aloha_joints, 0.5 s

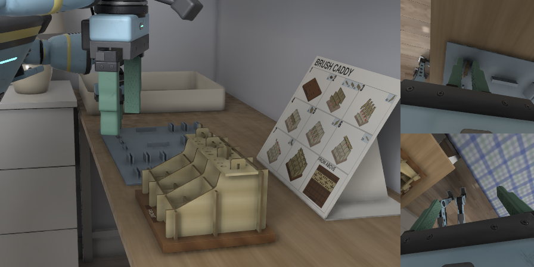R joints 146 54 -89 107 -70 105 -124, 462 -276 1042, 0 1 -100, 1 -100 -1, 110. L joints 141 121 -109 90 80 -88 84, 194 726 787, -1 0 -100, 92 38 -1, 18. Torso joints 339. Base. Camera 637 -994 1200, -10 96 -24, 99 11 2
[2.459, 2.106, -1.909, 1.574, 1.395, -1.534, 1.465, 0.16, 2.540, 0.948, -1.551, 1.876, -1.216, 1.831, -2.173, 1.00, 0.339, 0.000, 0.000, 0.000]

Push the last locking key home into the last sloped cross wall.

[2.459, 2.106, -1.909, 1.573, 1.395, -1.534, 1.465, 0.00, 2.540, 0.949, -1.551, 1.876, -1.216, 1.831, -2.173, 1.00, 0.339, 0.000, 0.000, 0.000]
